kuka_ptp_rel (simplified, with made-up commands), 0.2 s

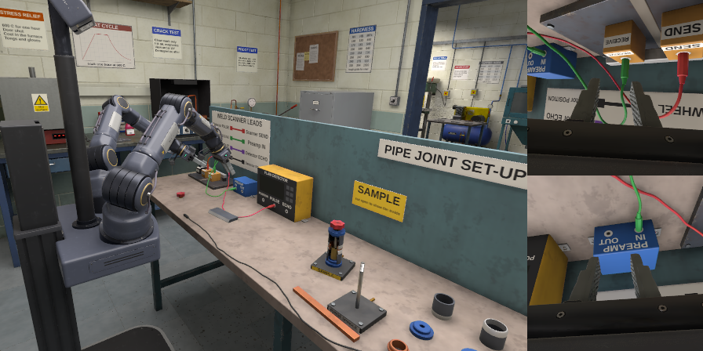R joints -43 63 -11 63 -33 48 59, 611 123 985, 49 -3 -87, 6 100 0, 34. L joints 50 42 24 82 41 35 73, 612 395 960, 70 -45 -55, 54 84 0, 34. Torso joints 540. Base. Camera -168 -1135 1401, 59 76 -28, 79 -61 3

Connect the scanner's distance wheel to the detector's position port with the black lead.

R: PTP_REL {A1 -0.22, A2 -6.66, A3 -2.04, A4 8.05, A5 -0.50, A6 -1.36, A7 1.75}
L: PTP_REL {A1 -3.62, A2 -4.79, A3 -3.57, A4 1.83, A5 -4.10, A6 2.68, A7 5.77}
